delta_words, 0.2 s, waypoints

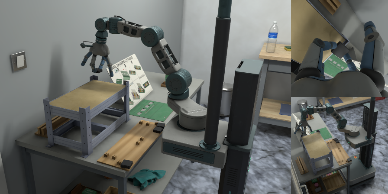R -270 497 1643, -18 98 7, 41 1 91, 36, tips 0 -23 156, 97 0 156, 0 31 158, -97 0 156. Base. Camera 791, 1 38 93, 100 -1 0

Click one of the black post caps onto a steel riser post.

R left 20 down 18 away 13 tipright 2 close 15t500522489i501500500m500463480r500500500 B500500500
